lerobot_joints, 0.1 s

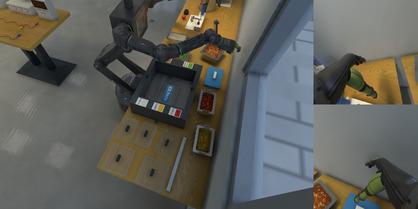R joints 88 16 -63 51 65 -53 40, 740 -59 258, 20 45 -87, 98 -2 21, 96, tips 15 -12 123, 24 105 124, 6 106 125, -10 40 66, -22 39 60. L joints 66 63 -38 102 48 -84 51, 562 406 258, 27 -2 -96, -88 -42 -24, 96, tips 15 12 123, 21 -106 124, 4 -106 125, -13 -107 122, -28 -104 102. Torso joints 317. Base. Camera 588 -1110 1065, -17 51 -84, 95 31 -1
{"right_j1.pos": 87.7, "right_j2.pos": 16.1, "right_j3.pos": -63.3, "right_j4.pos": 51.1, "right_j5.pos": 64.9, "right_j6.pos": -53.2, "right_j7.pos": 40.0, "right_grip.pos": 100, "right_thumb_x.pos": 15.0, "right_thumb_y.pos": -12.3, "right_thumb_z.pos": 123.0, "right_index_x.pos": 23.7, "right_index_y.pos": 105.4, "right_index_z.pos": 124.3, "right_middle_x.pos": 6.1, "right_middle_y.pos": 106.2, "right_middle_z.pos": 125.4, "right_ring_x.pos": -10.1, "right_ring_y.pos": 39.9, "right_ring_z.pos": 66.4, "right_little_x.pos": -21.6, "right_little_y.pos": 39.4, "right_little_z.pos": 59.9, "left_j1.pos": 65.7, "left_j2.pos": 63.1, "left_j3.pos": -37.5, "left_j4.pos": 102.1, "left_j5.pos": 47.7, "left_j6.pos": -84.3, "left_j7.pos": 50.6, "left_grip.pos": 100, "left_thumb_x.pos": 15.1, "left_thumb_y.pos": 12.0, "left_thumb_z.pos": 123.1, "left_index_x.pos": 21.1, "left_index_y.pos": -105.7, "left_index_z.pos": 124.2, "left_middle_x.pos": 4.0, "left_middle_y.pos": -106.2, "left_middle_z.pos": 125.3, "left_ring_x.pos": -12.6, "left_ring_y.pos": -106.9, "left_ring_z.pos": 121.5, "left_little_x.pos": -28.1, "left_little_y.pos": -104.4, "left_little_z.pos": 102.2, "t1.pos": 316.7, "forward.pos": 0.0, "left.pos": 0.0, "turn_left.pos": 0.0}

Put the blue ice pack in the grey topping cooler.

{"right_j1.pos": 88.7, "right_j2.pos": 15.8, "right_j3.pos": -63.9, "right_j4.pos": 48.5, "right_j5.pos": 67.1, "right_j6.pos": -59.8, "right_j7.pos": 38.0, "right_grip.pos": 100, "right_thumb_x.pos": 14.9, "right_thumb_y.pos": -12.0, "right_thumb_z.pos": 123.1, "right_index_x.pos": 23.7, "right_index_y.pos": 105.4, "right_index_z.pos": 124.3, "right_middle_x.pos": 5.4, "right_middle_y.pos": 106.3, "right_middle_z.pos": 125.3, "right_ring_x.pos": -10.4, "right_ring_y.pos": 40.3, "right_ring_z.pos": 67.2, "right_little_x.pos": -21.4, "right_little_y.pos": 39.5, "right_little_z.pos": 59.8, "left_j1.pos": 65.7, "left_j2.pos": 63.1, "left_j3.pos": -37.5, "left_j4.pos": 102.1, "left_j5.pos": 47.7, "left_j6.pos": -84.3, "left_j7.pos": 50.6, "left_grip.pos": 100, "left_thumb_x.pos": 15.0, "left_thumb_y.pos": 11.9, "left_thumb_z.pos": 123.1, "left_index_x.pos": 21.1, "left_index_y.pos": -105.6, "left_index_z.pos": 124.2, "left_middle_x.pos": 4.0, "left_middle_y.pos": -106.2, "left_middle_z.pos": 125.3, "left_ring_x.pos": -12.6, "left_ring_y.pos": -106.9, "left_ring_z.pos": 121.5, "left_little_x.pos": -28.2, "left_little_y.pos": -104.4, "left_little_z.pos": 102.2, "t1.pos": 316.7, "forward.pos": 0.0, "left.pos": 0.0, "turn_left.pos": 0.0}
